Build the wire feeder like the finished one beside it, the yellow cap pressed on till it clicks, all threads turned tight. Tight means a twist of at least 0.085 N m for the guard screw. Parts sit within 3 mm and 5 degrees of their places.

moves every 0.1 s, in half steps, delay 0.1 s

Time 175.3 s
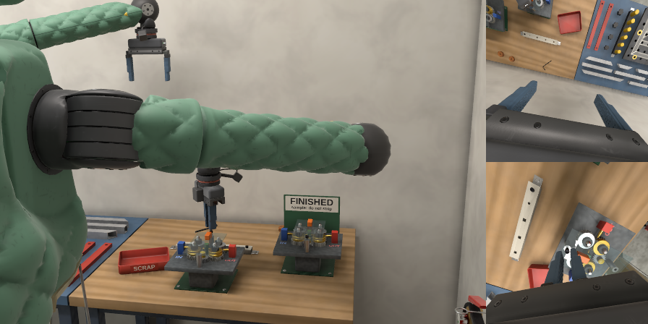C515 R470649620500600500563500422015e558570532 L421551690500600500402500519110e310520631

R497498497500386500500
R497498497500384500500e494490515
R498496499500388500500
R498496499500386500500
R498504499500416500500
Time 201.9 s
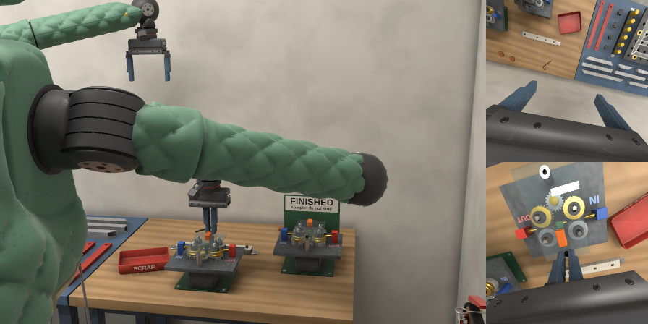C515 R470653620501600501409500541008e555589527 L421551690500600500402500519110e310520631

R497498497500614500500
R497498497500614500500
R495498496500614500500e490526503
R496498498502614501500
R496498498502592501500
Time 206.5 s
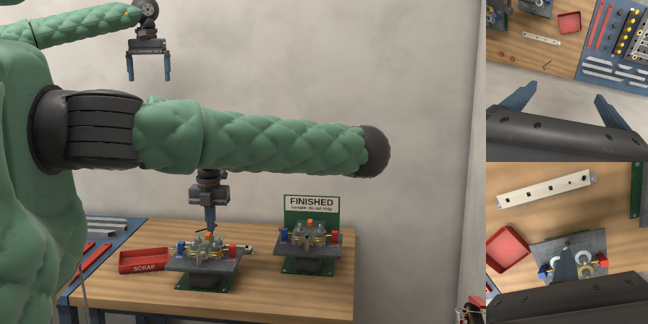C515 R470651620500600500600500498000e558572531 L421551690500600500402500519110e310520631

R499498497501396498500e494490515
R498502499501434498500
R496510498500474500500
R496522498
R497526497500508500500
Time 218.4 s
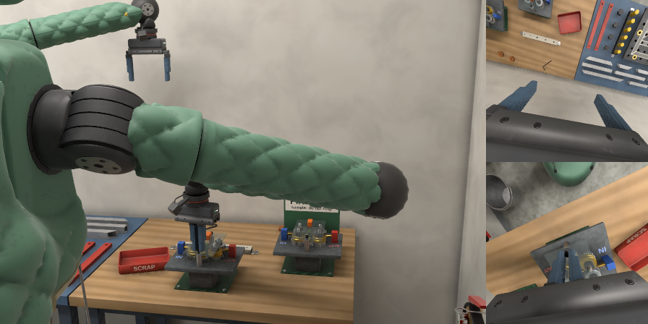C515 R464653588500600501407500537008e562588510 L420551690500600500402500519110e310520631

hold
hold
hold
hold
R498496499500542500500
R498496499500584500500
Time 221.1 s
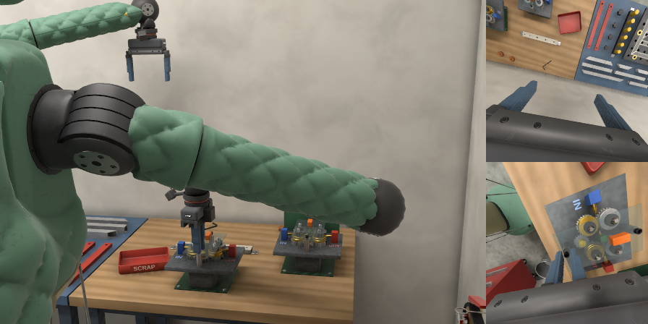C515 R464653588500600500524500597014e560595507 L420551690500600500402500519110e310520631

R496496498500444500500
R499496497501436498500
R498496499501414498500e500486515
R496496498500396500500
R498496499500386500500
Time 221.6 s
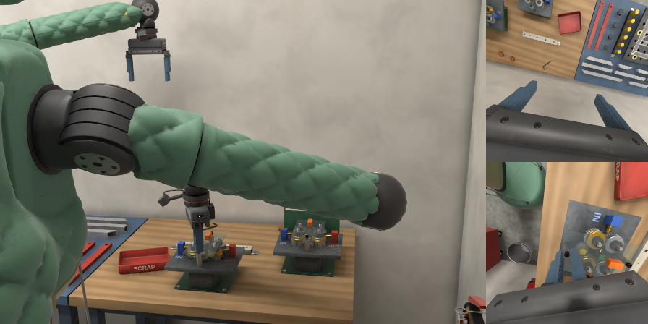C515 R464653589500600501457499590014e561592508 L420551690500600500402500519110e310520631

R499498497498384499500
R496496498501386498500e501482518
R496496498500386500500
R498496499500386500500
R498498499500386500500
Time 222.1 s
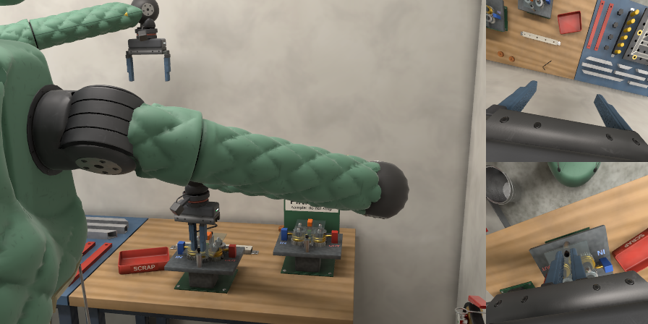C515 R464653588500600500401500510014e562587510 L421551690500600500402500519110e310520631

R496498498501384498500e500484515
R497498497501386498500
R498496499501384498500
R498496499500386500500
R497496497498386499500
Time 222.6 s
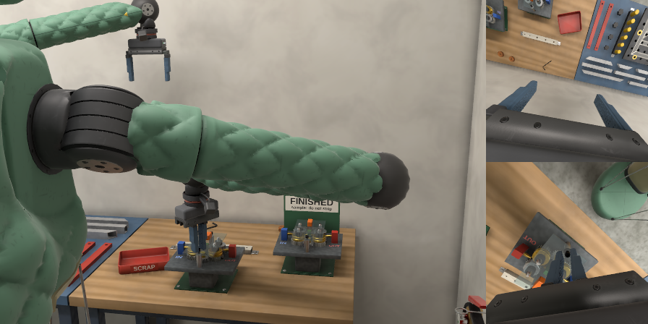C515 R464653589500600501441500419014e563583512 L420551690500600500402500519110e310520631

R497496497501386498500e500484515
R496496498501386498500
R498496499500386500500
R499498497498386499500
R499498497500384500500e499484513
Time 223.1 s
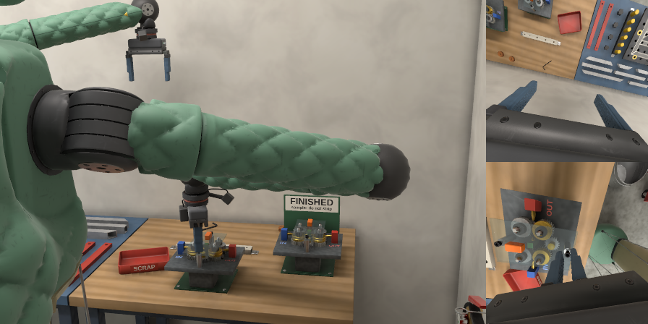C515 R464653588500600500537500407014e563579513 L421551690500600500402500519110e310520631

R496498498500384500500
R498496499501384498500
R499496497501386498500
R497496497500386500500
R496496498500388500500e498484514
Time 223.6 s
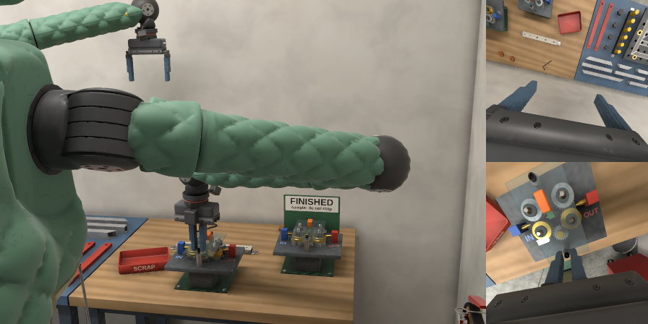C515 R464653588500600500599500484014e564575515 L420551690500600500402500519110e310520631

R498498499500384500500
R498498499500386500500
R497498497500402500500
R496496498500444500500
hold
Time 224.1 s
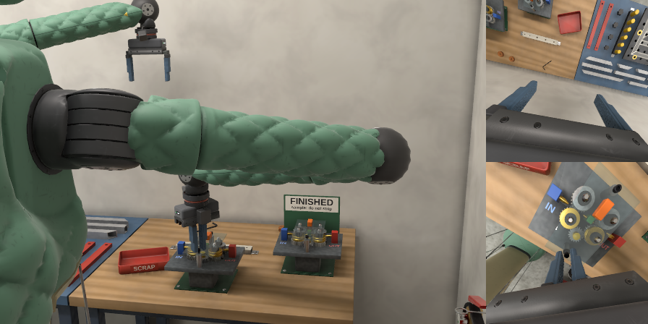C515 R464653589500600500577500564014e564571516 L420551690500600500402500519110e310520631

R499498497
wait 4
R496498498
hold
hold
R497496497501498498486
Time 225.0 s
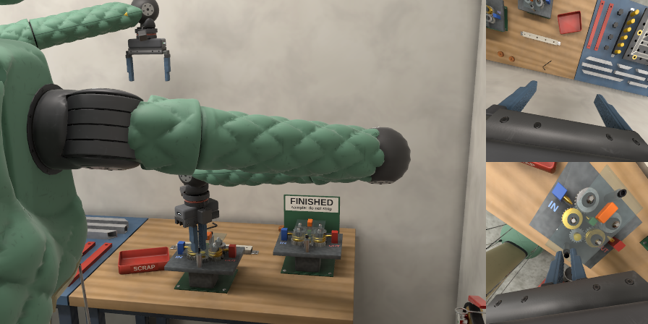C515 R464653589500600500576500565014e564572516 L420551690500600500402500519110e310520631

hold
R496496498500500500500
hold
R498498499500504500500
R496498498500536500500
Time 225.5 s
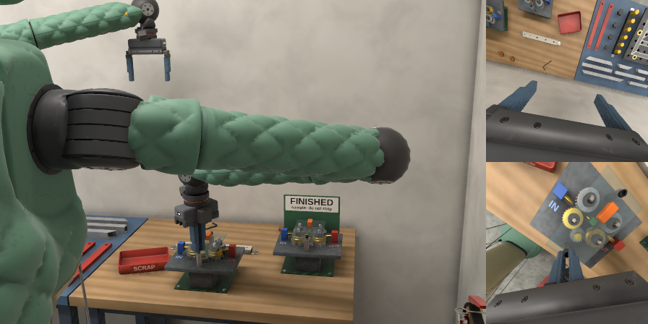C515 R464653588500600500576500565009e564572517 L421551690500600500402500519110e310520631

R496498498500580500500e496512505
R496498498502606501500
R498498499502616501500
R498498499500616500500e497516501
R498498499500616500500
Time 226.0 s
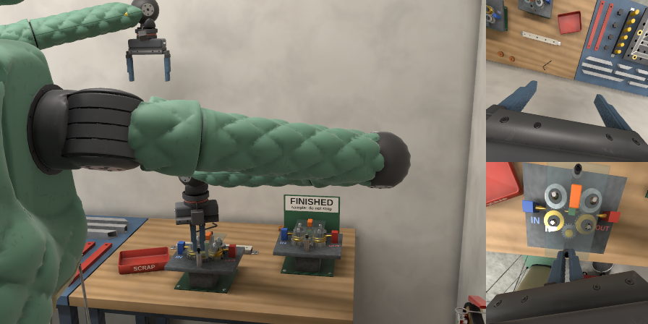C515 R464653588500600500600500493009e563575515 L421551690500600500402500519110e310520631

R498498499502614501500
R498498499502614501500
R498498499500616500500e496518500
R498498499500614500500
R499498497500616500500
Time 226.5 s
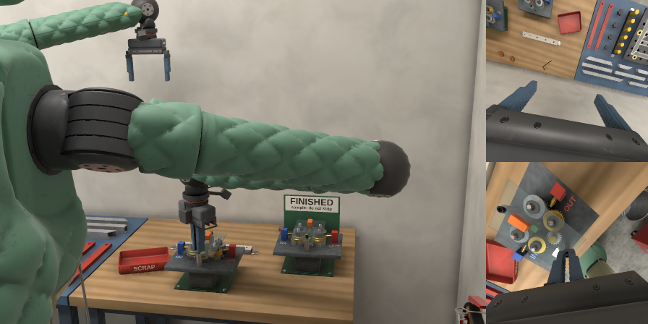C515 R464653588500600500545500411009e563579513 L420551690500600500402500519110e310520631

R499498497500614500500e496518498
R499498497500614500500
R499498497500616500500
R499498497500612500500e496516500
R497498497500612500500
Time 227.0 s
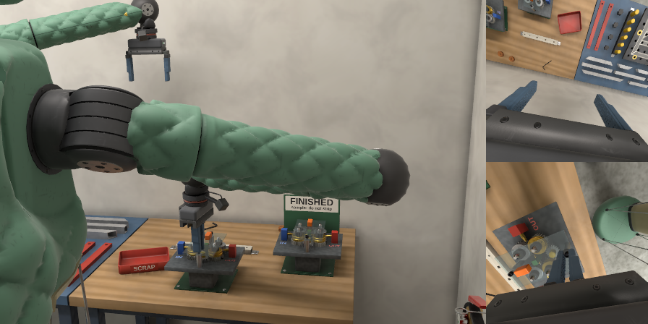C515 R464653588500600500446500416009e563583512 L420551690500600500402500519110e310520631

R497498497500614500500
R497498497500614500500
R497498497500616500500e495518502
R496498498500614500500
R496498498500616500500
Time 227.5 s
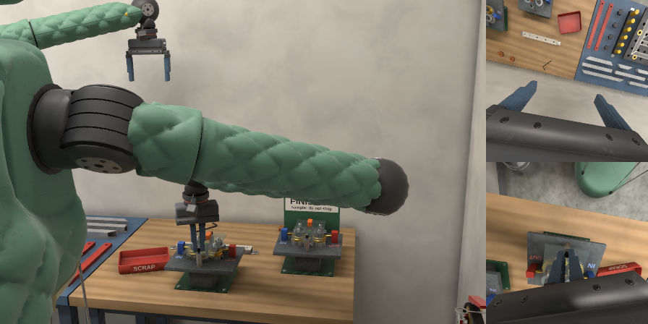C515 R464653588500600500400500502009e562587510 L420551690500600500402500519110e310520631

R494498498502614501500
R494498498502616501500e494520500
R494498498502612501500
R496498498499614502500
R496498498501616503500
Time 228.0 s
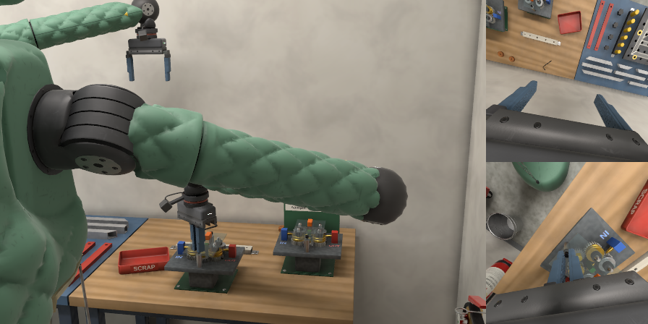C515 R464653588501600500450500587009e560592509 L421551690500600500402500519110e310520631

R496498498502614501500e493522497
R496498498500612500500
R496498498500580500500
hold
R496498498500506500500
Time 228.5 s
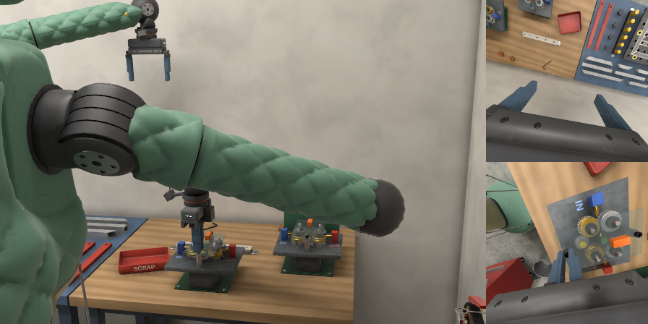C515 R464653588501600500533500594009e559596507 L421551690500600500402500519110e310520631

hold
R496498498500500500510
R496498498500500500506
hold
hold
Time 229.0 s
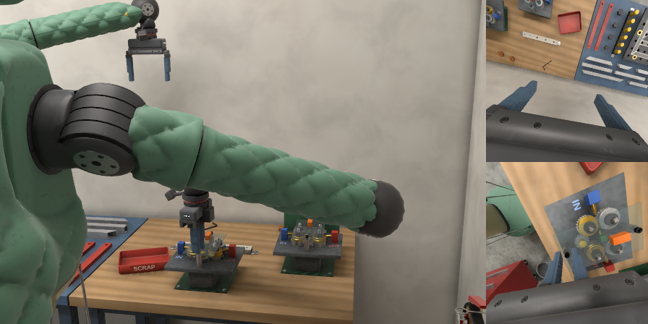C515 R464653588500600500534500594019e559596507 L420551690500600500402500519110e310520631

hold
hold
R497496497502498501500
R497496497500480500500
R499496497500460500500
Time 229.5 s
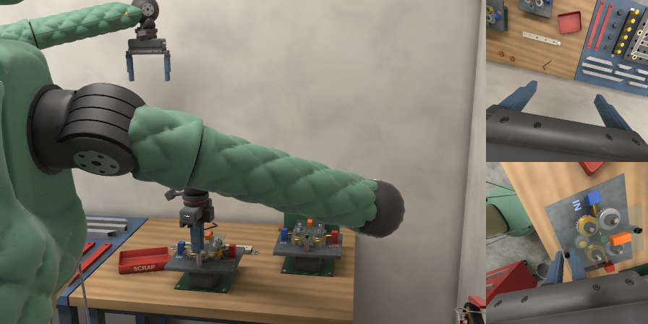C515 R464653588500600500528500596015e559596507 L421551690500600500402500519110e310520631

R500498500500448500500
R500498500500442500500e502488512
R498496499501424498500
R498496499501402498500
R496496498500390500500
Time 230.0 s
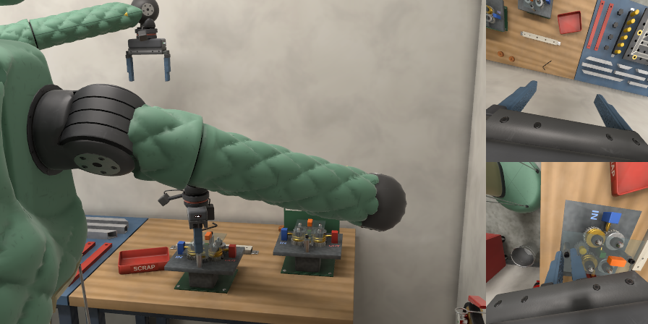C515 R464653588500600501466500594015e560593508 L421551690500600500402500519110e310520631

R498496499500388500500e503480514
R499496497500384500500
R496496498500386500500
R496498498501386498500
R496498498501386498500e500484517
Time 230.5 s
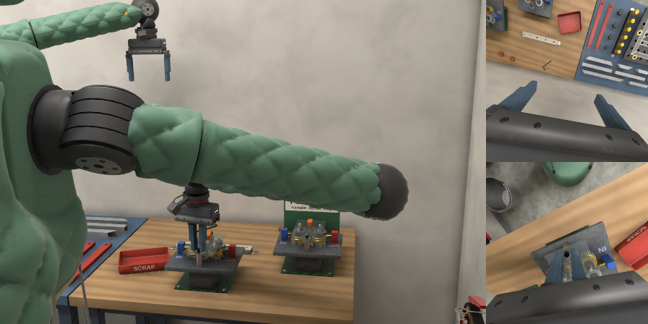C515 R464653588500600501402500520015e562588510 L421551690500600500402500519110e310520631

R499498497499386497500
R499496497498386499500
R496496498500384500500
R496496498500384500500
R497496497501384498500e500482515
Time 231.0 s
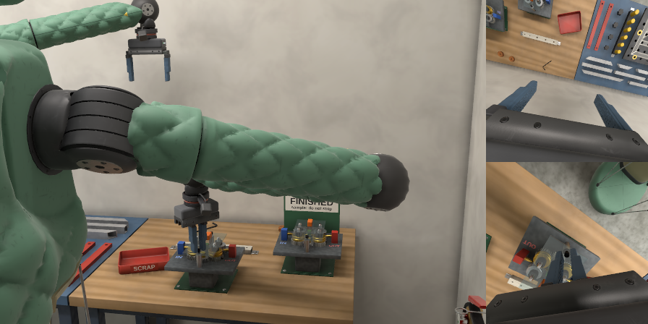C515 R464653588500600500433500426015e562583512 L421551690500600500402500519110e310520631

R499498497501386498500
R498496499500384500500
R499498497498386499500
R497498497500384500500
R497498497500386500500e498484514
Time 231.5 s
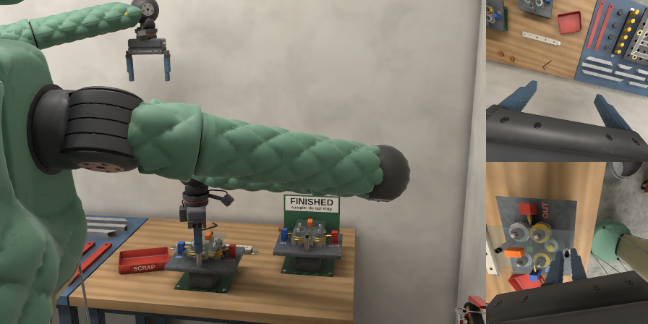C515 R464653588500600500528500404015e563579513 L420551690500600500402500519110e310520631

R497496497501386498500
R498496499501384498500
R496498498500386500500
R498496499500384500500
R499496497500386500500e498482514
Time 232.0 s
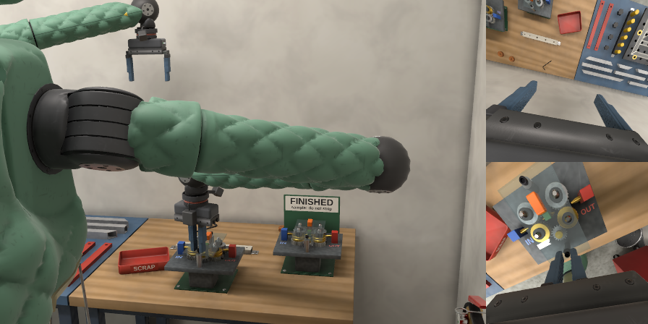C515 R464653588500600500597500475015e563575515 L420551690500600500402500519110e310520631

R499496497500386500500
R497498497500384500500
R497498497501388498500
R498496499501422498500
R498496499500466500500
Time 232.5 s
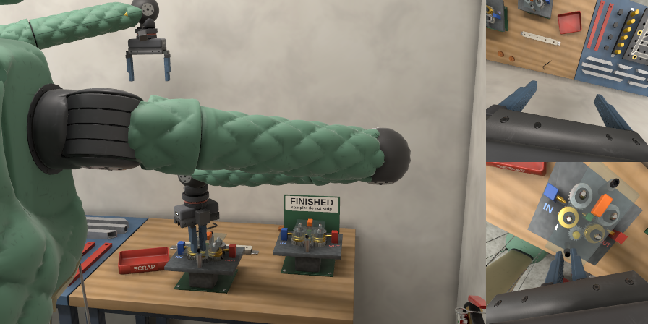C515 R464653588500600501578499563015e564571516 L421551690500600500402500519110e310520631

hold
hold
R496498498500502500485
hold
hold
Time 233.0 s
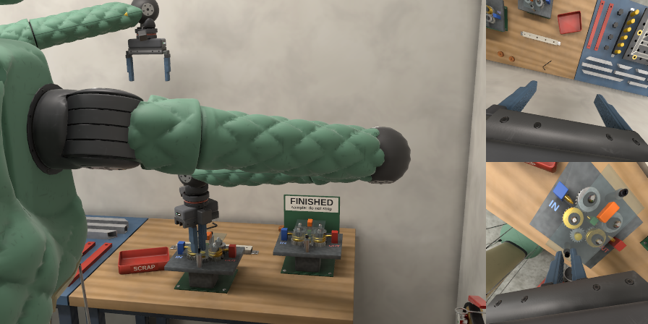C515 R464653588500600500576500565009e564571517 L421551690500600500402500519110e310520631

R497496497
R497496497500502500500
R497496497500536500500
R497496497500580500500e496510505
R496496498500608500500
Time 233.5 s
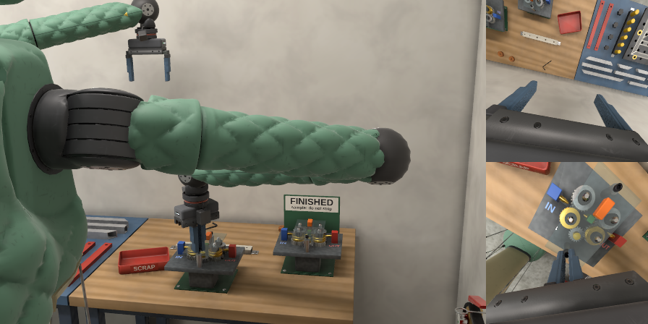C515 R464653588500600500590500543008e564572516 L420551690500600500402500519110e310520631

R496496498500616500500
R496496498500616500500
R496496498502616501500e498514499
R496496498502614501500
R498496499500616500500
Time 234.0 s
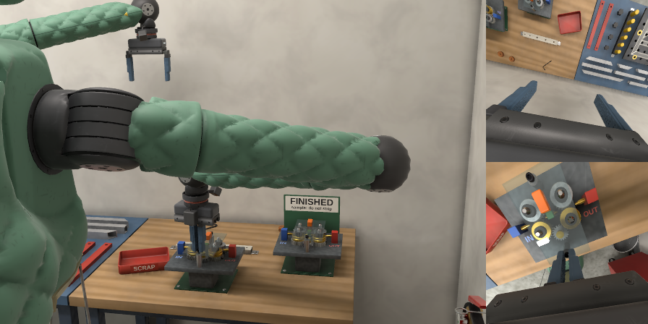C515 R464653588500600501584500445008e563576515 L421551690500600500402500519110e310520631

R499496497499616502500
R498496499502616501500
R496496498500614500500e497514503
R496496498500614500500
R496496498500616500500
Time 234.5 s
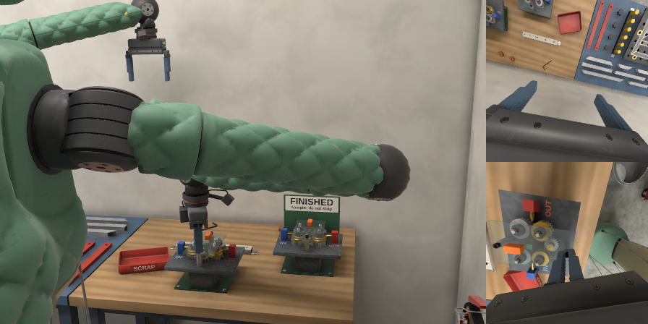C515 R464653588500600500495500400008e563580513 L421551690500600500402500519110e310520631

R496496498500614500500
R496496498500614500500
R496496498502612501500e496514500
R496496498502614501500
R496496498501616503500
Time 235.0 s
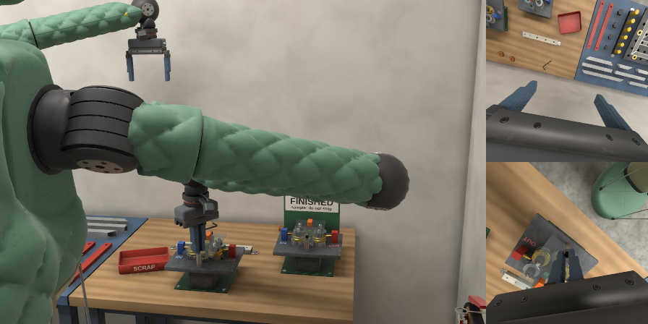C515 R464653588501600500412501452008e562584511 L421551690500600500402500519110e310520631

R496496498499616502500
R496496498500616500500e496518500
R496496498500614500500
R496496498502614501500
R496496498502614501500
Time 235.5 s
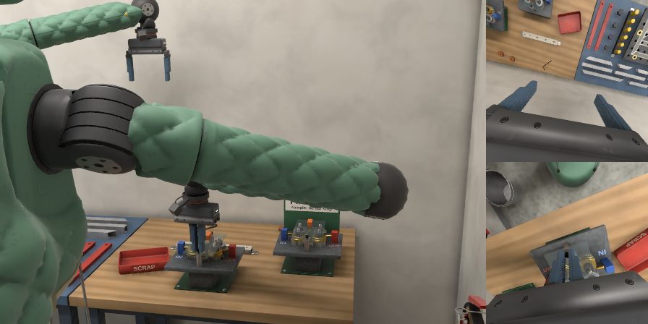C515 R464653588500600500414500550008e561589509 L421551690500600500402500519110e310520631

R496496498500616500500e494522500
R496496498500614500500
R496496498502616501500
R496496498502614501500e493522497
R496496498502612501500
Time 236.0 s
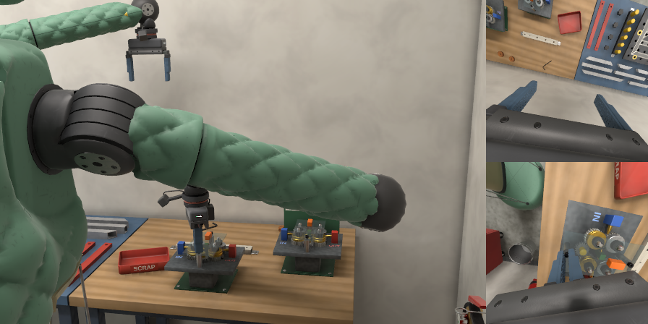C515 R464653588501600500499500600008e560594508 L421551690500600500402500519110e310520631

R497496497500578500500
R497496497500534500500
hold
hold
R497496497500500500510
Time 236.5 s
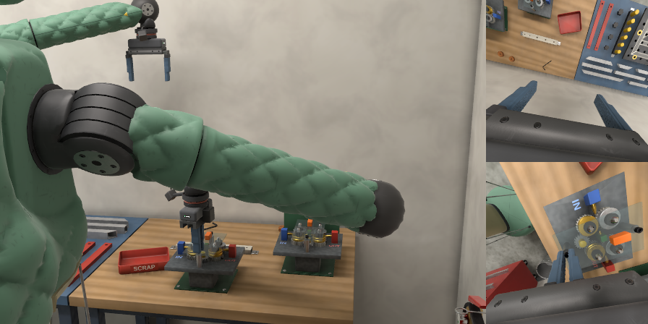C515 R464653588501600500533500594008e559596507 L420551690500600500402500519110e310520631

R497496497500500500506
R498496499500496500500
R498498499500462500500
R498498499500420500500e504484512
R498498499500392500500
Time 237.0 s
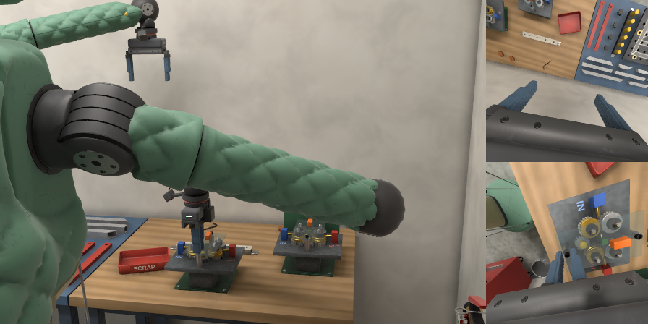C515 R464653588500600500507500600014e560595507 L421551690500600500402500519110e310520631

R498496499500386500500
R496498498500386500500
R498496499500384500500e502480516
R499496497501386498500
R498496499501386498500
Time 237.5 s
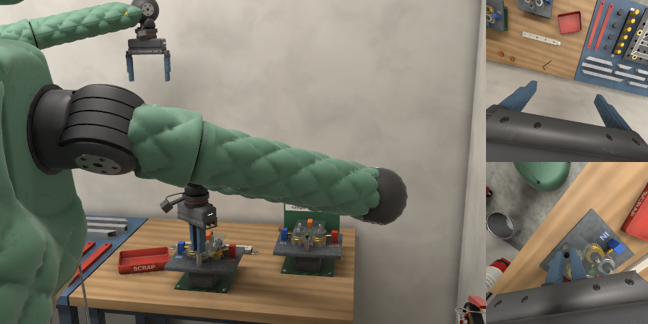C515 R464653588500600500418500558014e561589509 L421551690500600500402500519110e310520631

R496498498500386500500
R496498498498384499500
R499496497500386500500e500480515
R497496497500384500500
R499496497501384498500
